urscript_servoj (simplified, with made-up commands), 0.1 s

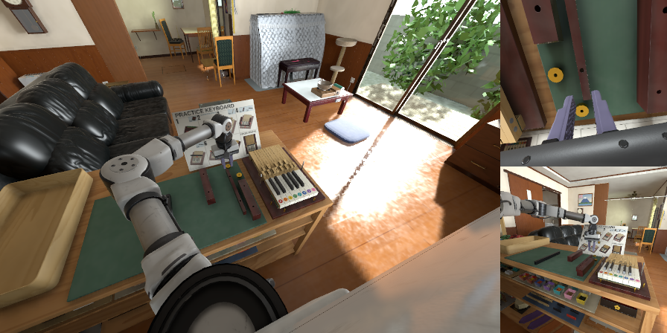R joints -28 94 100 83 85 81 121, 809 -135 88, -1 -1 -100, -8 100 0, 24. Torso joints 628. Base. Camera 245 -29 660, 65 -25 -72, -37 -93 0
servoj([-0.4818, 1.6341, 1.7380, 1.4449, 1.4773, 1.4135, 2.1154])
rq_move(199)
set_torso([0.628])
set_base([0.000, 0.000, 0.0000])

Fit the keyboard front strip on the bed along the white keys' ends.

servoj([-0.4851, 1.6179, 1.7481, 1.4442, 1.4964, 1.3943, 2.1955])
